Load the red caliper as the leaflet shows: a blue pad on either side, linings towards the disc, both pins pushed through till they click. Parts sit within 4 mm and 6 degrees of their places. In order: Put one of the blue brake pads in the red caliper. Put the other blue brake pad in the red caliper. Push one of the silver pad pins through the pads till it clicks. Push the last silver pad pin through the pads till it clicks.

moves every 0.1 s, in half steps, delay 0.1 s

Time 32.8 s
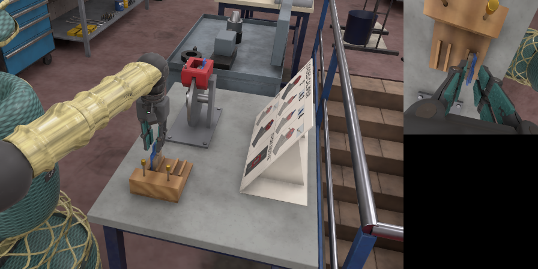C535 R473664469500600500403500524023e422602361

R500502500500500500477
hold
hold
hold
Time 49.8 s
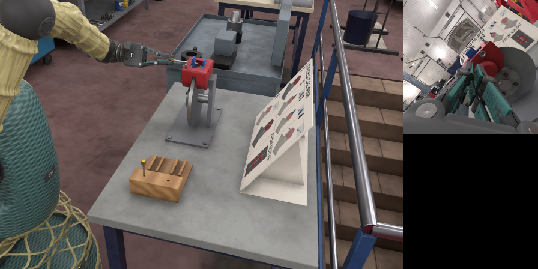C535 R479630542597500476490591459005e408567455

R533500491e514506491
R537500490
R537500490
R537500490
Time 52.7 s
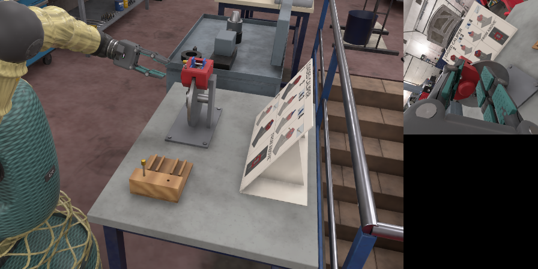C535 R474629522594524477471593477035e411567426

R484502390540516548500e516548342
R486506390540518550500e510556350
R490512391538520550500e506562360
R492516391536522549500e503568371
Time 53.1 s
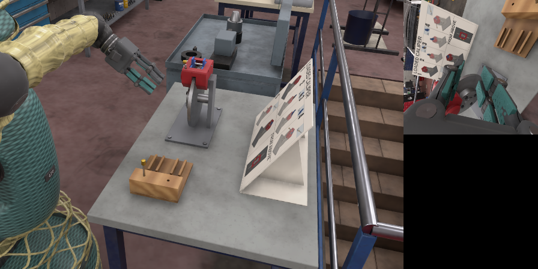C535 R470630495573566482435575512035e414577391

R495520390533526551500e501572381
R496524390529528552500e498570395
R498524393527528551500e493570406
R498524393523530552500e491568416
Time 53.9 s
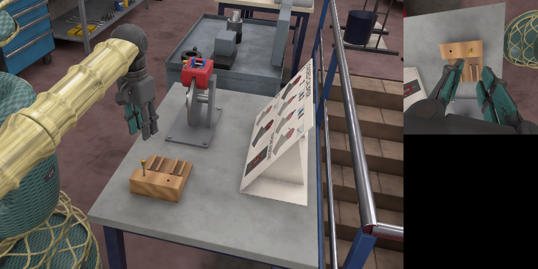C535 R468640450507600499420506560035e412606347

R499550469502506511500e498532473
R501538488
R500522498
R500508500
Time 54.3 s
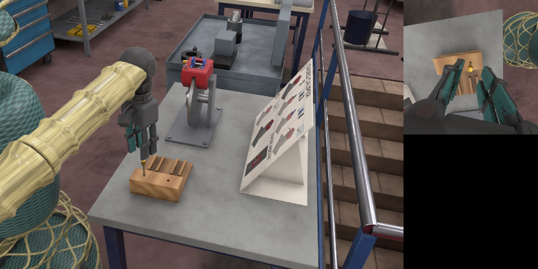C535 R468650444500600501422500563035e411613341

hold
R500500500
hold
R500504500500500500488
R502514500
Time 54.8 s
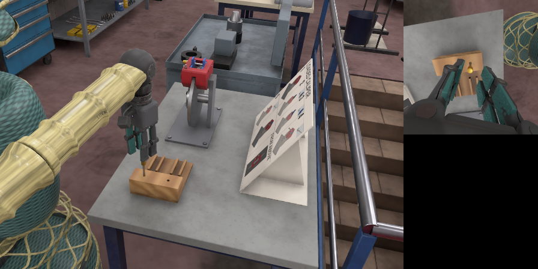C535 R468650444500600500422500563035e411614340

R502524500
R502532498
R502530498e507516495
R500522502
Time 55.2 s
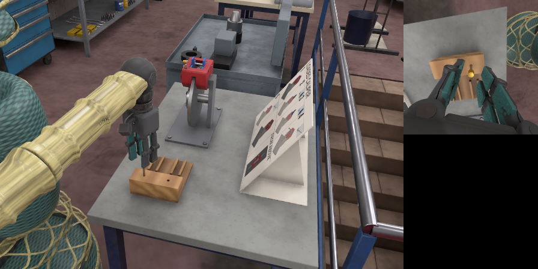C535 R468655444500600500422500563035e411615340

R500514502
hold
R500500500500500500477
hold
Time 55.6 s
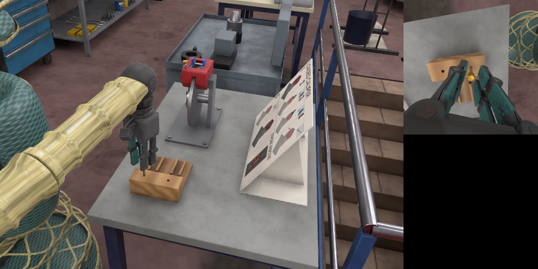C535 R468659444500600501422500563019e412617339

hold
hold
R500490500
R500474500
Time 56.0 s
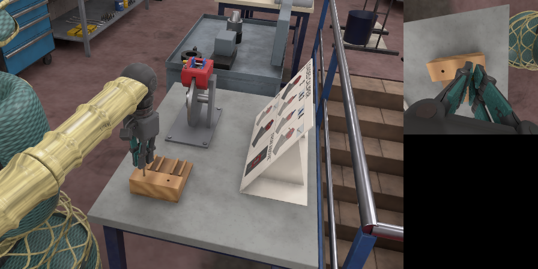C535 R468658444500600501422500563006e412617339

R500450502e496482509
R499426504e494474515
R497416514497500495500e493462523
R491416531495500487500e491450531
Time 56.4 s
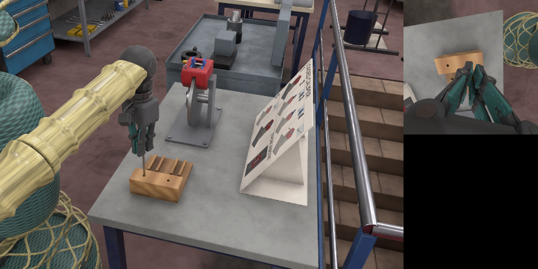C535 R468646444500600501422500563006e410613341

R483432556492500472500e489442539
R477456581489500457500e487434548
R471476598485500447500e484426560
R469482606484500443500e483418574
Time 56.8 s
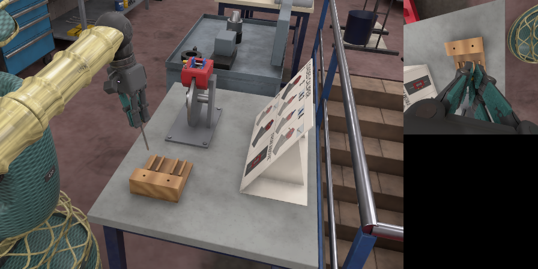C535 R464633458525597494425524562005e408600350

R469484606487500442500e482416586
R469486606487498440500e480414598
R472488611485498439500e477412618
R476490612485500441500e477414636
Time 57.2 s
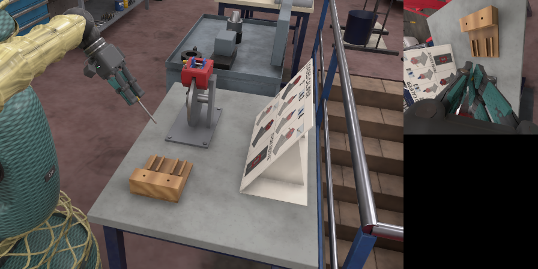C535 R458629481565574483445561557005e404582369

R483494611487500442500e476422648
R487496608487498442500e488440659
R494500607486498443500e497456665
R501504603485498447500e492466669
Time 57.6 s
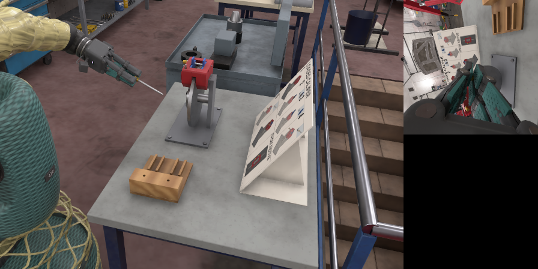C535 R454628505590538477477584549005e400565402

R504506599487500450500e504486663
R508510598491500459500e508502652
R518514590494498472500e503508628
R527510568495498485500e507510586
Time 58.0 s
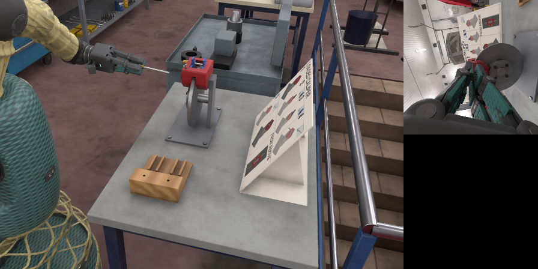C535 R456630527597505475506591542005e400561437

R538506541e514512544
R537504517e517510514
R526500502
R513500497
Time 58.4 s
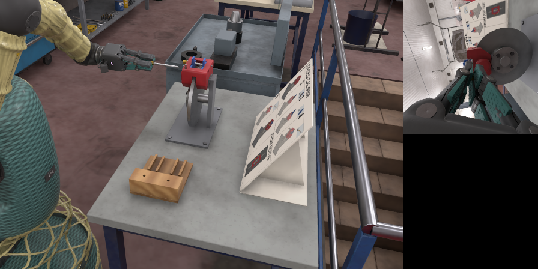C535 R462631535597500475510591541005e402563450

R505500497
hold
hold
hold
R504500499
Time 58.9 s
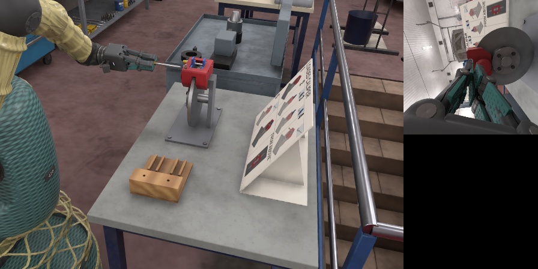C535 R464630535597500476510591541005e403564449

R507498497498502498500
R509498496
R509500496
R511500496
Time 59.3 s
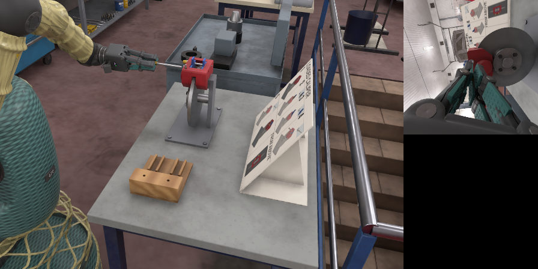C535 R465630535597499475511591540005e402564449

R511498498
R511498498
R509500498
hold
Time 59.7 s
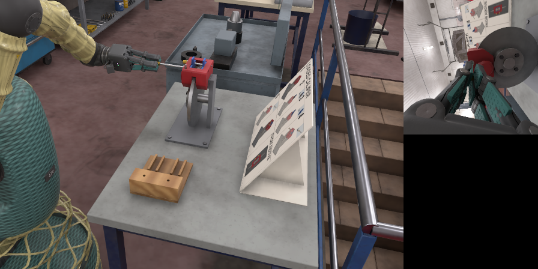C535 R467630534597499475511591540005e403564449

hold
R507500497e508504494
R515500495500500502500
R522500493
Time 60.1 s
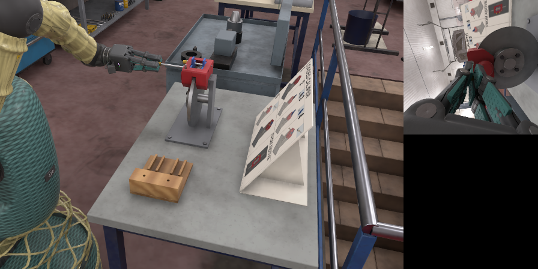C535 R469630534597499475511591540005e404564448

R524498493
R526500494
R528500492e514506493
R528500492e514506493
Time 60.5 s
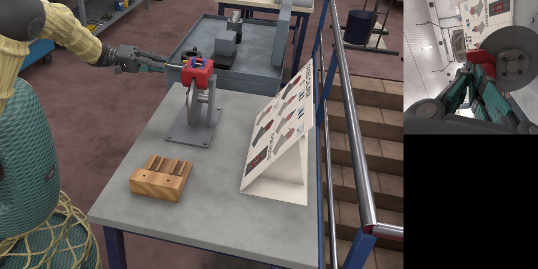C535 R474630532597500475510591540005e406565446

R530500493e512506492
R530500493e512506492
R537502490e512506491
R538500488e512506491
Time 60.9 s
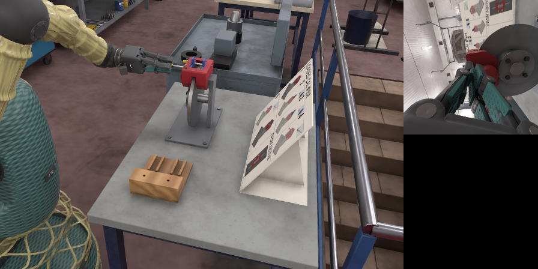C535 R479630531597500475510591540005e408566445

R535500490e512506491
R533500491e510506492
R528500492e508506494
R524500493e508504494
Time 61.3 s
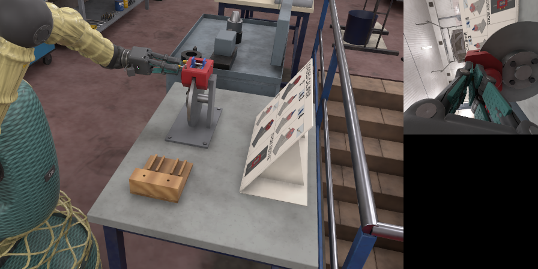C535 R485630530597500475510591540005e410567443

R520500492e507502495
Re505502495
hold
R505500497
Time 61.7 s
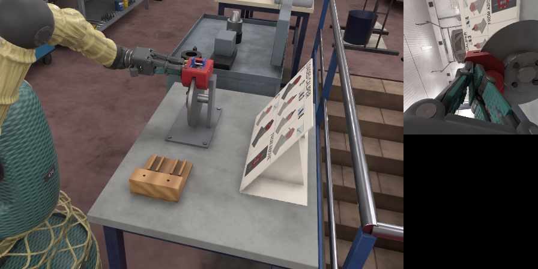C535 R487630529597500475510591540005e411568443

R500500498
R498500498
hold
hold
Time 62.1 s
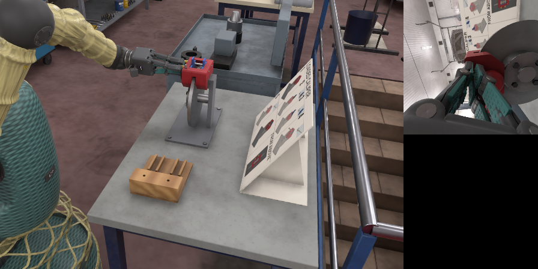C535 R487630529597500475510591540005e411567443

R498500498500500500513
hold
hold
hold
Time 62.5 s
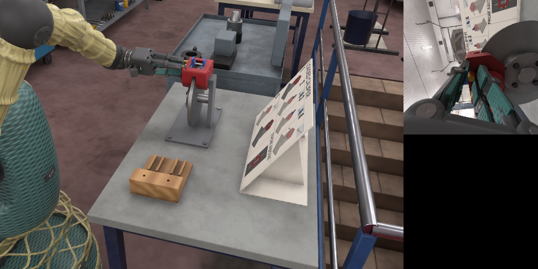C535 R487630529597500476510591540019e411567443

R493502503
R482500506
R465500510
R445500514e484492515
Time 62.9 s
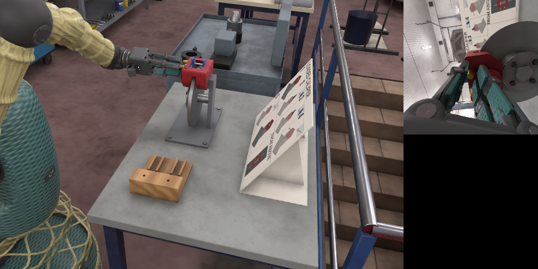C535 R484630530597500476510591540019e410567443

R436498518500502500540e482492516
R439500517500502500540e479492518
R452500514500500500540e482492516
R467500509500500500537e489494512
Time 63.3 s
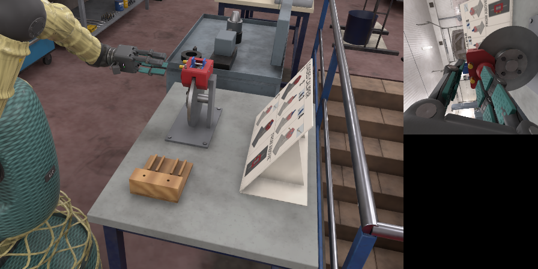C535 R471631533597500475510591540044e405565447

R483500504
R493500503
hold
hold
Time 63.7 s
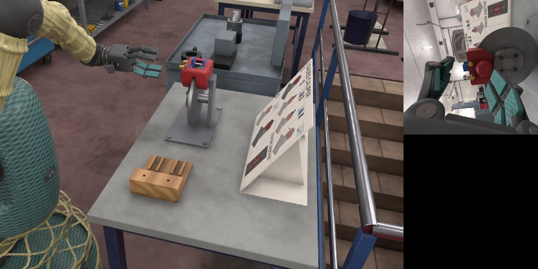C535 R467630534597500475510591540070e404564448

hold
hold
hold
hold
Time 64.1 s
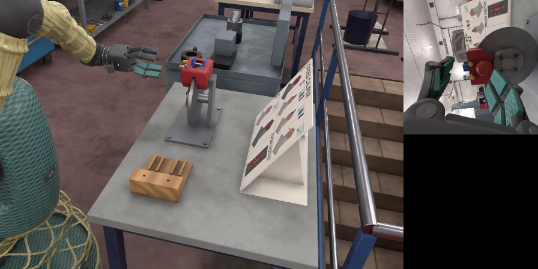C535 R467630534597500475510591540070e404564448

hold
hold
hold
hold
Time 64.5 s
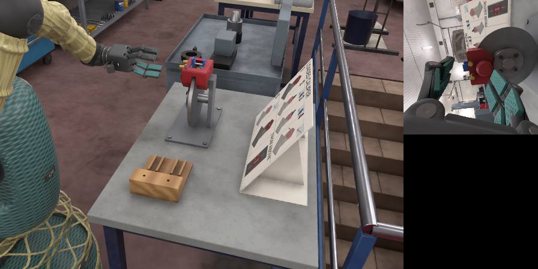C535 R467630534597500475510591540070e404564448

done
